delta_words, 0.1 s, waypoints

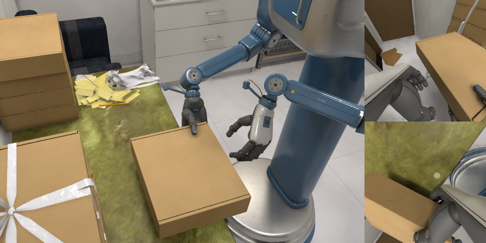R 74 912 878, 12 -4 -99, 1 100 -4, 82, tips 21 14 177, 30 117 178, 6 118 178, -18 118 172, -39 116 155. L 225 905 861, -54 82 20, -15 -32 93, 66, tips 21 -23 176, 30 -110 178, 5 -110 178, -18 -110 173, -39 -113 155. Camera 1019, 2 68 73, 100 -3 0

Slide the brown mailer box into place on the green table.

R right 31 down 10 near 30 tipaway 0 close 15t496527497i499485499m500493499r500497500l500498500 L right 33 down 13 near 40 tipnear 4 ccw 2 tipright 3 close 1t501499500i500499500m500500500r500500500l500500500
